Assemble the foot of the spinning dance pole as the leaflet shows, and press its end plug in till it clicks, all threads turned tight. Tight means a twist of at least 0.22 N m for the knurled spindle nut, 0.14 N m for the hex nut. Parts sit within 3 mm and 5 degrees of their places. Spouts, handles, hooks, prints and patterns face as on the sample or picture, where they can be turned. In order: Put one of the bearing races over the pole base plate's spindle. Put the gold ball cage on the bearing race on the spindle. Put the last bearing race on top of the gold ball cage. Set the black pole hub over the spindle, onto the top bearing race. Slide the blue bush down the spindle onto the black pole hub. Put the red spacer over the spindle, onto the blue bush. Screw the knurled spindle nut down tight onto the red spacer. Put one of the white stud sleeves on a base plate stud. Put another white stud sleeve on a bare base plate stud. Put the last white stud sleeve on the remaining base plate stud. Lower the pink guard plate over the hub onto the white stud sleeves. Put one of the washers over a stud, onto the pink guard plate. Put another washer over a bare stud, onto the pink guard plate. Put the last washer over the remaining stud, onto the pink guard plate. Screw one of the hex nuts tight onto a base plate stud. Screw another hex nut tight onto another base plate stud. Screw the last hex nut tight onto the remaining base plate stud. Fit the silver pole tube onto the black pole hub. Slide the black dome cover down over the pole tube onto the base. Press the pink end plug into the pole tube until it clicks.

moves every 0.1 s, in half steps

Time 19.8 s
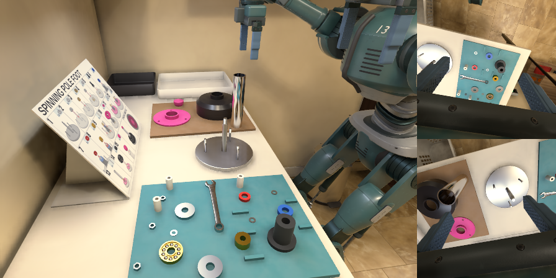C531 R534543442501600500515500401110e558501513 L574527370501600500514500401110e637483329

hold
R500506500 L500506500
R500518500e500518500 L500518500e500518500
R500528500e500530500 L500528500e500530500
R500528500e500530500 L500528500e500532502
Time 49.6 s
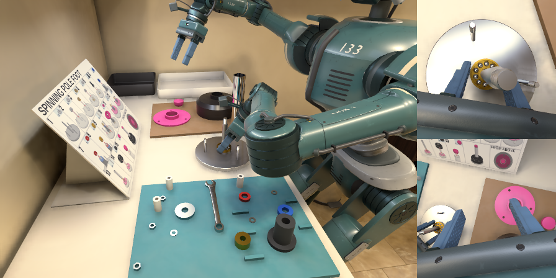C531 R478554466459586471443500582071e553522534 L515612421453587518536500593053e531557338

hold
hold
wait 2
L502496500
L511480496
L522458489e496472489
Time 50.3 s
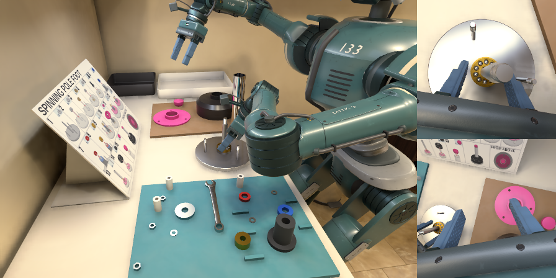C531 R478555466459586471443500582071e553522534 L516609421453587518536500593056e531556338

L534434479
L536420465500500500505
L524426441
L501442419
L474474407
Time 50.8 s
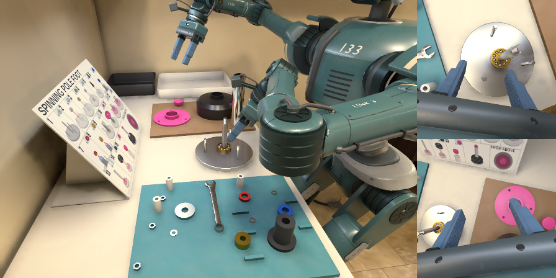C531 R478554466459586471443500582071e553522534 L522593409453587518536500593061e533546326

L456504406
L444524406
L439532409e561506412
L439534411e558502428
L439534413
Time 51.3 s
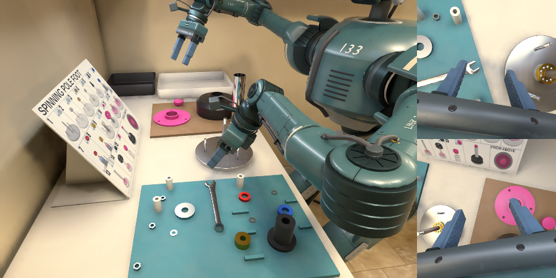C531 R478555466459586471443500582071e553522534 L507599383454587518536500593061e548547302

L439534411
L439534411
L441534414
L444532418
L454524432
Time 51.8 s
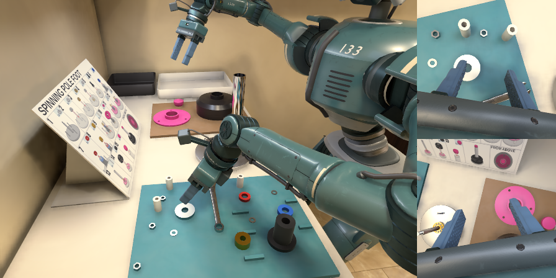C531 R478554466459586471443500582071e553522534 L492607361453587518536500593061e560549291

L467518452e514496490
L484508475
hold
L500500500
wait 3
L502500502
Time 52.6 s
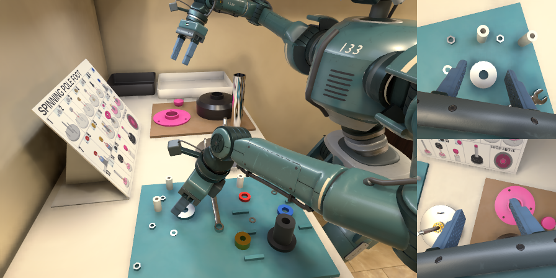C531 R478554466459586471443500582071e553522534 L489609356453587518536500593061e562549290

hold
L500500502
hold
hold
hold
L500514498
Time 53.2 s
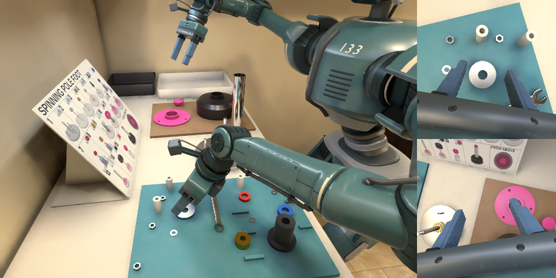C531 R478554466459586471443500582071e553522534 L489609356453586518536500593061e561549290

L503528496
L503532496
L501524496
L500514498
hold
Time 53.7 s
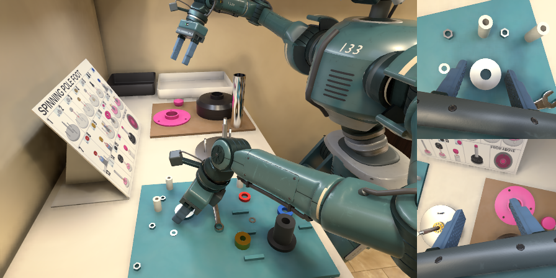C531 R478554466459586471443500582071e553522534 L489615356453586518536500593061e562552290

hold
L500500500500500500460
L500500500500500500460
L500500500500500500460
L500500500500500500460
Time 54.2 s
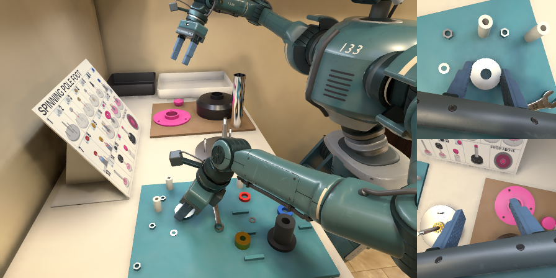C531 R478554466459586471443500582071e553522534 L489615356453586518536500593044e562552290

L500500500500500500490
L500500500500500500490
L500500500500500500490
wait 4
L500478502
L501454506
L508430524
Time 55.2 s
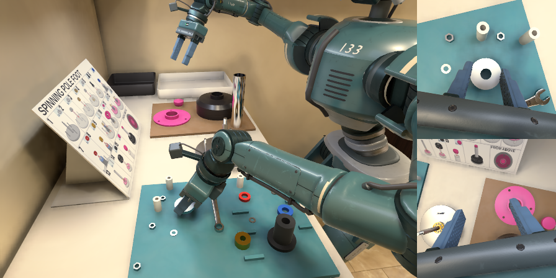C531 R478554466459586471443500582071e553522534 L489609356453587518536500593043e562550290

L519422544
L528432567e466472523
L533448584e454474533
L538460593
L538462595
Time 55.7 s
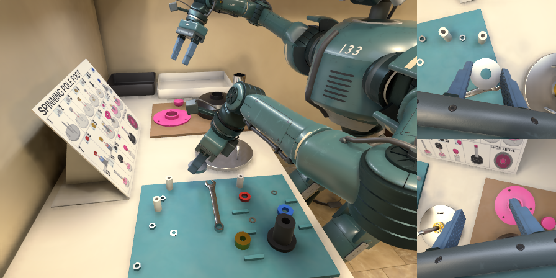C531 R478554466459586471443500582071e553522534 L497594376453587518536500593043e553544296

L538462595
L538462595
L538462593
L538462593e448470583
Re500498500 L538460593e452468587
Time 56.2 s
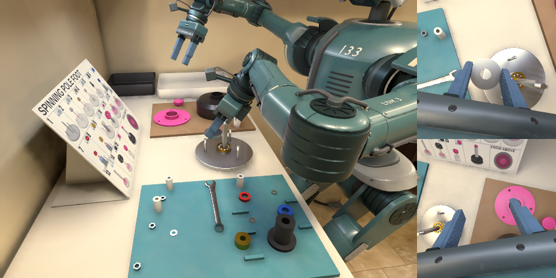C531 R478555465459586471443500582071e553523534 L507584401453587518536500593043e538539314

L538462593e457474592
L538466593e464476600
L537480587e473480595
L525502561
L511522530
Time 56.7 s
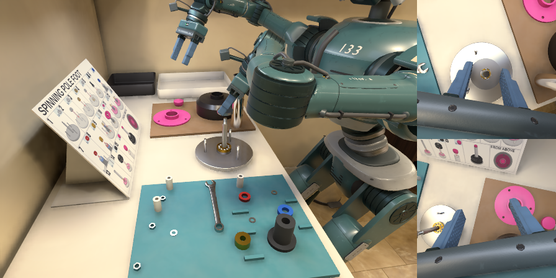C531 R478554466459586471443500582071e553522534 L515580421453587518536500593043e530534337

L503524509
hold
hold
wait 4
L498500498
hold
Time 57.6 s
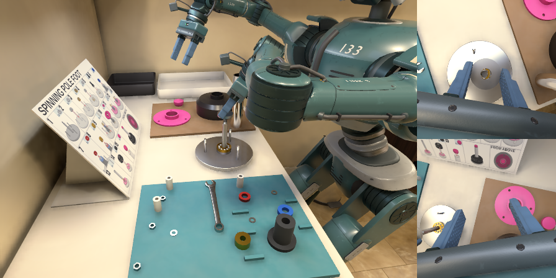C531 R478554466459586471443500582071e553522534 L515582421453587518536500593043e529535338

hold
hold
L502510500
L504522501
L502534500
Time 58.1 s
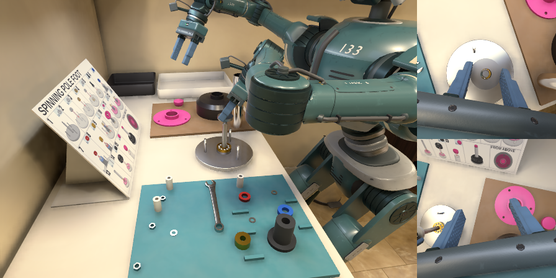C531 R478554466459586471443500582071e553522534 L515585421453587518536500593043e529537338

L500540500
L500550500
L500556500
L500562502
L500560502
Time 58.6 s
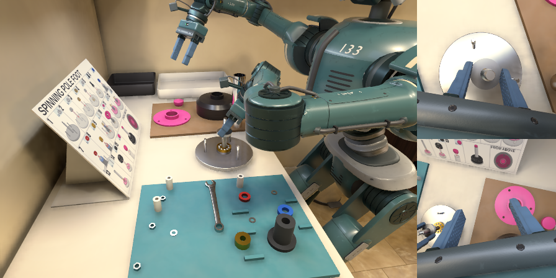C531 R478554466459586471443500582071e553522534 L515598421453587518536500593043e529544338

L500558500
L500550500
L500538500
L500524500
L500512500
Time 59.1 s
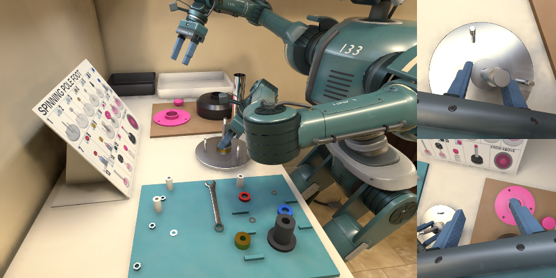C531 R478554466459586471443500582071e553522534 L515610421453587518536500593043e530551339

hold
hold
L500500500500500500513
hold
hold
hold
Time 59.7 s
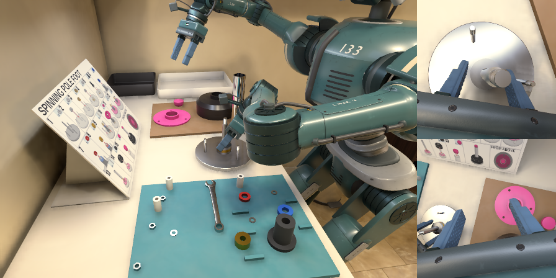C531 R478554466459586471443500582071e553522534 L515610421453587518536500593056e530551339

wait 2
L507490497
L515472492e499478496
L527450482
L536432467500504500500
L535432445500510500496
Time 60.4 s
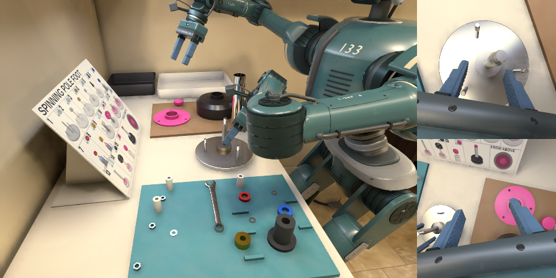C531 R478555466459586471443500582071e553522534 L520600418453587519537500593056e530546335

L523450421498518500500
L511474403498522500500
L501492395500524500500e570486365
L499502394500526500500e588490366
L501504393498528500500e605494373
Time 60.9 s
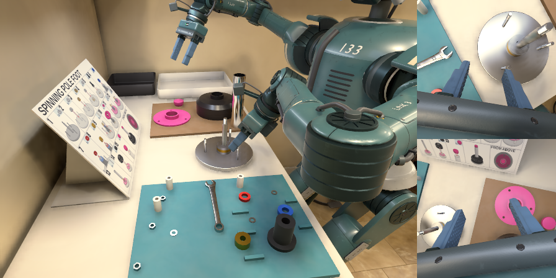C531 R478554466459586471443500582071e553522534 L523593394458586527554500584052e545540305

L509506394498528500500e619496385
L515506393500526500500e633496400
L523506394500526500500
L529506395498526500500
L535504396498526500500
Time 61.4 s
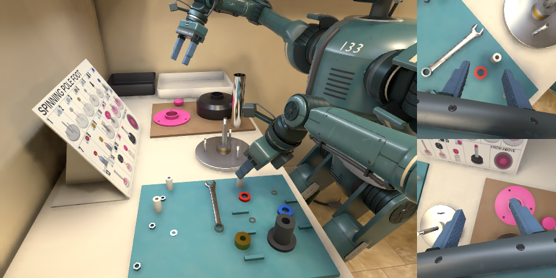C531 R478555466459586471443500582071e553521534 L528595367465586537573500569052e580539280

L540504399498526498500
L546506404498526500500
L549506409498524500500
L546504424498520500500e609508505
L535502445500516500500e575508510
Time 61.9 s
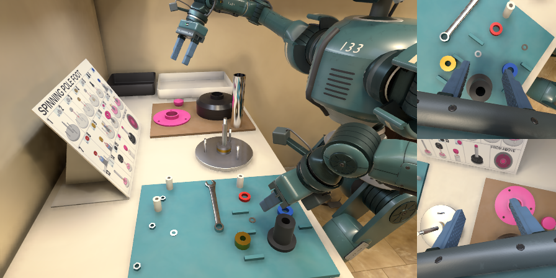C531 R478554466459586471443500582071e553522534 L540596343473586543585500552052e615540276

L521502467500510500500e541506509
Le516500503
hold
hold
L500500500
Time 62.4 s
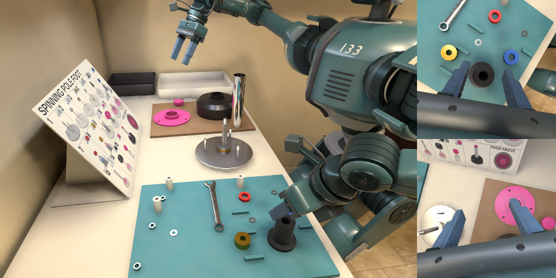C531 R478554466459586471443500582071e553522534 L543596339475586544587500549052e620541277

hold
L500508498
L500522498498500498500
L500534498
L500540498
L498536498
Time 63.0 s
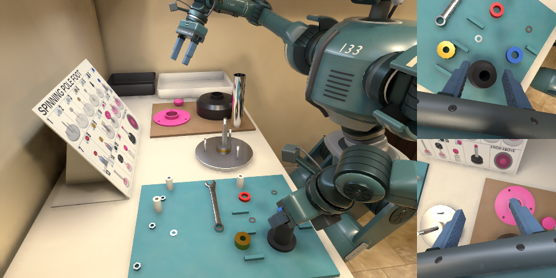C531 R478554466459586471443500582071e553522534 L543602338476587543587500549052e619541277

L500528500
L500516500
hold
L500502500
L500500500500500500460
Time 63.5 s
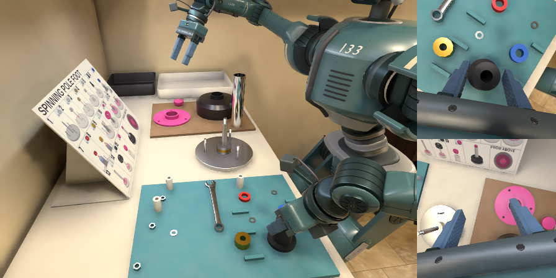C531 R478554466459586471443500582071e553522534 L543606338476587543587500549052e618541277

L500500500500500500460
L500500500500500500460
L500500500500500500461
hold
hold
L497478504
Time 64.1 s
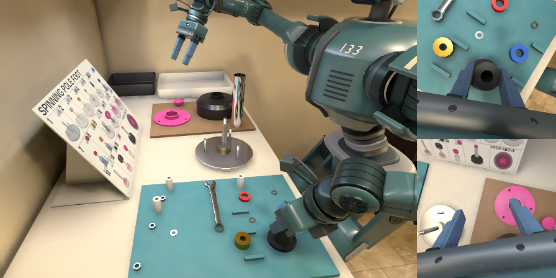C531 R478554466459586471443500582071e553522534 L543606338476587543587500549038e618541277

L492456513
L477446543500498502500
L462450571500496500500
Re500500500 L454456588500494500500e385488498
L455458594502494500500
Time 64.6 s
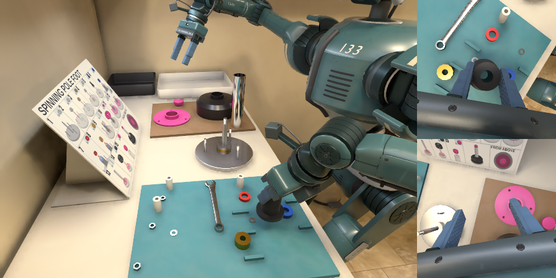C531 R478554466459587471443500582071e553522534 L536595351475587542586500551038e602540276

L459458595502494502500
L462460597502494502500
L466460598500494500500
L470460601500494500500e378466554
L472458601502494500500e388458565
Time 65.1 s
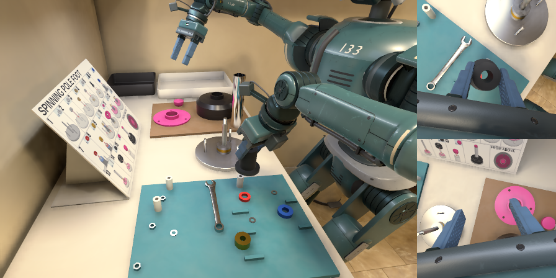C531 R478554466459587471443500582071e553522534 L526584376473587541584500555038e569534285

L474458601502492500500
L476460601
L478460602500494500500
L478460600500494500500
L480460602500494502500
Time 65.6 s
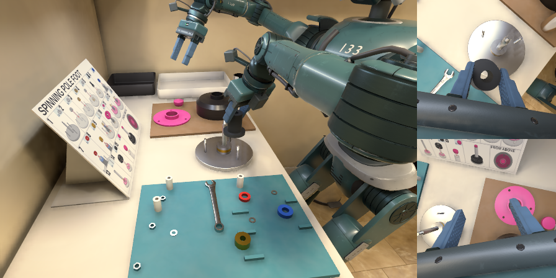C531 R478554466459587471443500582071e553522534 L519574403471587539580500560038e545524307

L480462600502494502500e450460599
L481472594502494500500
L486498565
L493524533
L498524510
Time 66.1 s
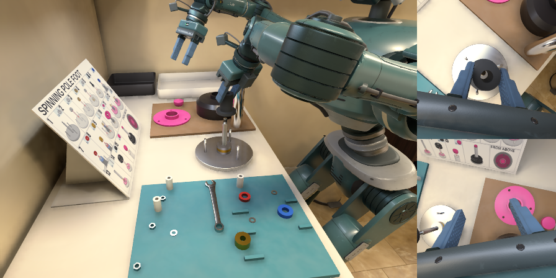C531 R478555466459586471443500582071e553522534 L515571422469587539578500563038e536519327

L500510500
hold
hold
L500512500
L500524502500500502500
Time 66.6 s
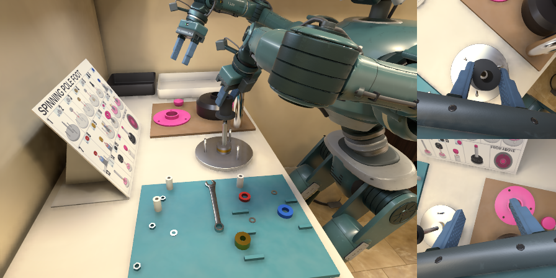C531 R478554466459586471443500582071e553522534 L515574423469587539578500563038e535521327

L502530502
L500532500
L500542500
L500554500
L502560500
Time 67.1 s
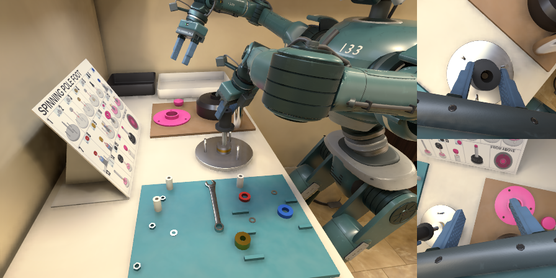C531 R478554466459586471443500582071e553522534 L515585423468587539578500563038e533526328

L500560500
L500556500e495526505
L500550500
L500536500
L500524500
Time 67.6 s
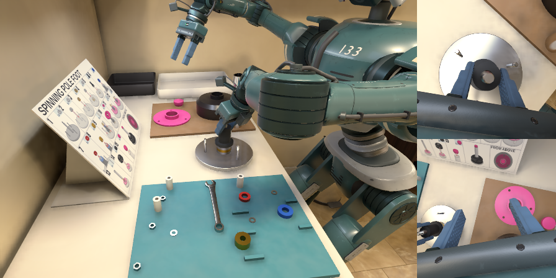C531 R478554466459586471443500582071e553522534 L515598423469587539578501563038e532534329

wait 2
L500502500
hold
L500502500500500500510
L500502500500500500509
hold
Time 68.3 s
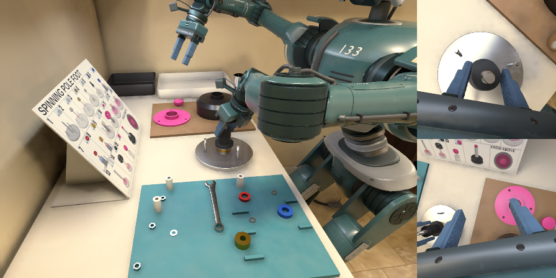C531 R478554466459586471443500582071e553522534 L515599423469587539578500563047e532535329

hold
L502496498
L508480489
L516462476
L530458450500508500500
L544468426500518500500
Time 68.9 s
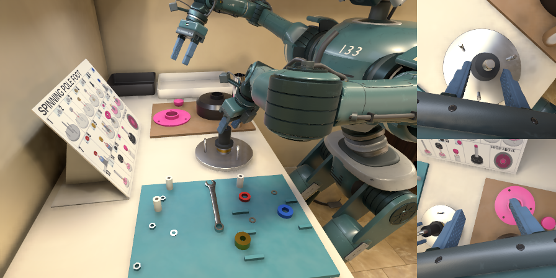C531 R478555466459586471443500582071e553522534 L518593418469587539579500561047e535531323

L551494409500526500500e557494396
L550518405500530500503e570502392
L550534403500532498500
L550536403498532498500
L550534403498534500500
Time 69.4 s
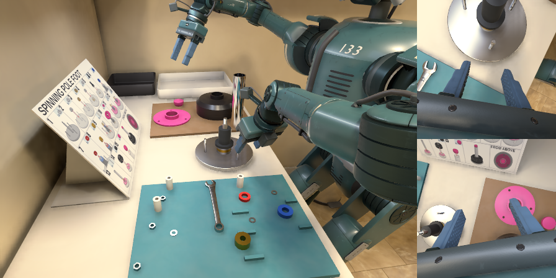C531 R478555466459586471443500582071e553522534 L531597393480586546592500539050e554533296

L550534403498534500500
L550534403498532500500e617514429
L550532403500532500500
L548532404500532500500
L544530412498530498500
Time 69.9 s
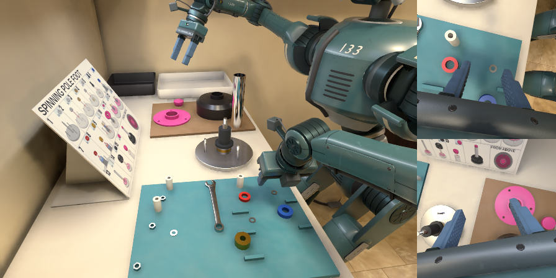C531 R478554466459586471443500582071e553522534 L545605368494586550599501511050e585538279

L533524432498524500500
L521516455498518500500
L512508476
hold
hold
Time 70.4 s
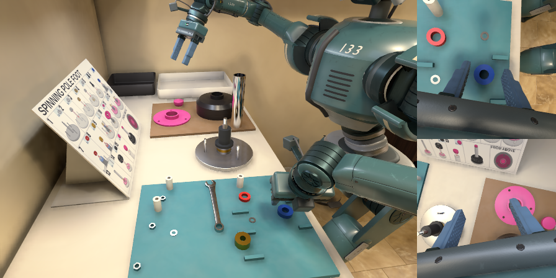C531 R478554466459586471443500582071e553522534 L550609357501587550600500498050e597540276

hold
L498514500
L498528498
L500530498
L500522500
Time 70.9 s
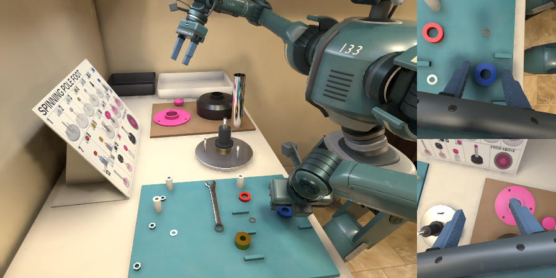C531 R478554466459586471443500582071e553522534 L550613357501587550600500499050e596541276

L500512502
hold
hold
L500500498500500500460
L500500498500500500460
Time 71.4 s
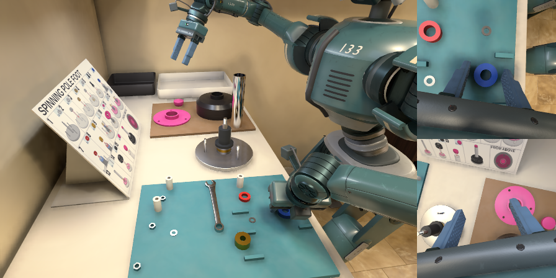C531 R478554466459586471443500582071e553522534 L550614357501587550600500498046e595542276

L500500500500500500460
L500500500500500500463
hold
hold
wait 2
L500476502
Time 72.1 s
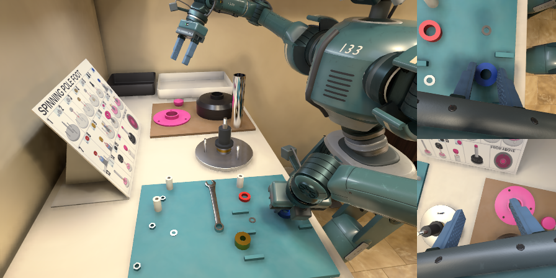C531 R478554466459586471443500582071e553522534 L550614357501587550600500498033e596542276

L497452506
L488430524500494500500
L476424547500490500500e454472509
L464436571500484500500e416462517
L454452586500480500500e390460531
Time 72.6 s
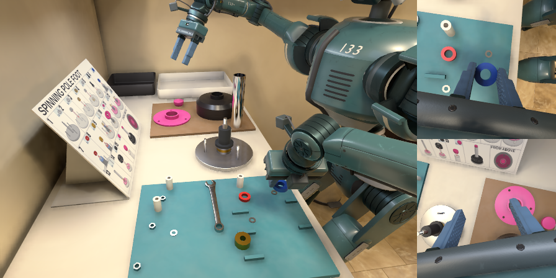C531 R478554466459586471443500582071e553522534 L545599366497587549600500505033e587536278

L453462594502478500500e381462548
L450462595502478500500
L450462595502478502500
L450460595502478502500
L451462593502478500500e412458583
